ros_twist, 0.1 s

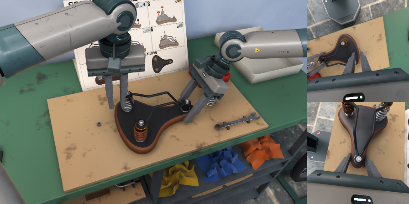R 578 -142 34, 0 42 -91, 100 0 0, 54. L 578 79 154, 0 0 -100, 15 99 0, 20. Base. Camera 109 207 676, 61 -31 -73, -38 -92 8

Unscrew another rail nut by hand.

right_twist: {linear: {x: 0.000, y: 0.000, z: 0.000}, angular: {x: 0.00, y: 0.00, z: 0.00}}
right_gripper: {position: 0.044}
left_twist: {linear: {x: -0.111, y: -0.099, z: -0.001}, angular: {x: 0.01, y: -0.02, z: -1.75}}
left_gripper: {position: 0.020}
cmd_vel: {linear: {x: 0.000, y: 0.000}, angular: {z: 0.00}}
